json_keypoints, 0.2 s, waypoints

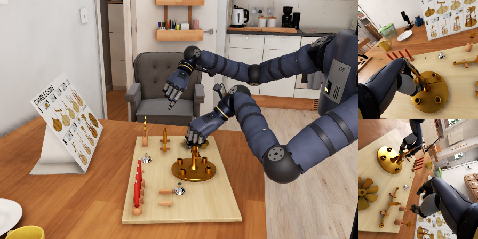R 626 -237 186, 43 3 -90, 9 99 8, 19, tips 15 23 124, 16 70 125, 7 43 75, -10 40 66, -21 39 59. L 540 -36 112, 18 -22 -96, -90 -43 -7, 8, tips 16 -30 124, 15 -62 126, 6 -44 71, -10 -40 63, -21 -40 56. Base. Camera 582 1019 592, 1 -94 -35, -100 -1 1
{"right": {"points": [574.7, -240.4, 293.8, 624.5, -255.7, 184.0, 627.9, -217.4, 187.0], "thumb": [15.1, 23.3, 124.3], "index": [15.5, 70.4, 125.1], "middle": [6.5, 43.2, 74.7], "ring": [-9.6, 40.2, 65.6], "little": [-20.9, 39.0, 59.2]}, "left": {"points": [517.7, -9.7, 226.8, 527.0, -41.7, 110.7, 552.5, -29.4, 112.8], "thumb": [15.6, -29.5, 124.2], "index": [15.3, -62.4, 125.6], "middle": [6.2, -43.5, 71.3], "ring": [-10.0, -40.2, 63.0], "little": [-21.4, -39.6, 56.5]}, "base": [0.0, 0.0, 0.000]}

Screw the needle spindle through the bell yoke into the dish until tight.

{"right": {"points": [574.9, -240.0, 294.0, 624.7, -255.4, 184.1, 628.1, -217.0, 187.1], "thumb": [15.3, 23.0, 124.3], "index": [15.5, 70.5, 125.1], "middle": [6.5, 43.2, 74.8], "ring": [-9.7, 40.3, 65.5], "little": [-20.6, 39.1, 59.1]}, "left": {"points": [528.1, -3.8, 226.7, 530.6, -36.6, 110.8, 550.4, -34.2, 112.3], "thumb": [16.7, -42.4, 120.6], "index": [17.3, -49.9, 121.8], "middle": [6.2, -43.5, 68.9], "ring": [-10.0, -40.2, 60.7], "little": [-20.3, -40.6, 54.9]}, "base": [0.1, 0.0, 0.000]}
